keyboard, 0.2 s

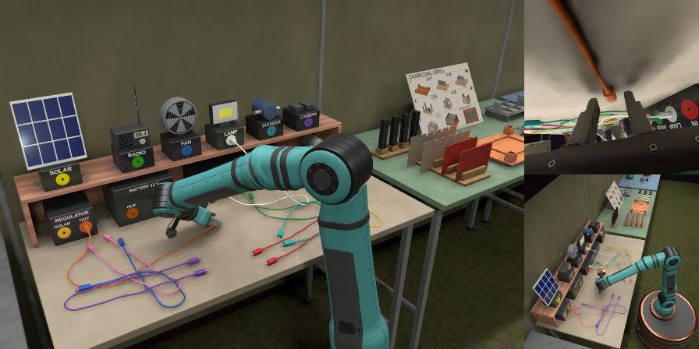R -160 796 1268, 47 67 57, -77 0 64, 34. Base. Camera 819, 0 45 89, 100 1 0

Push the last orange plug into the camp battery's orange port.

> a1 f1
